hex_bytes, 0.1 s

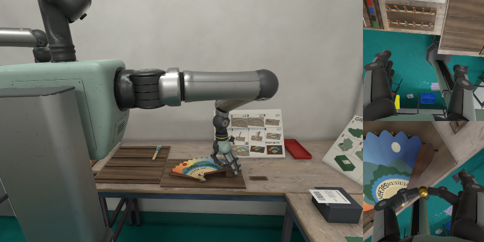R 179 550 858, 5 100 -4, 72 -7 -69, 14, tips 0 -18 129, 23 78 145, 0 14 130, -23 85 142. L -658 215 995, 0 100 -1, 100 0 -10, 126, tips 0 76 145, 23 -74 147, 0 -74 147, -23 -74 147. Base. Camera 632, -2 33 94, 100 5 0

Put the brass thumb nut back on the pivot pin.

7377117F17FB80268DFF78008008008008008008008008008008008008017FC802800800800000800800800800800800800800800800800800800800800
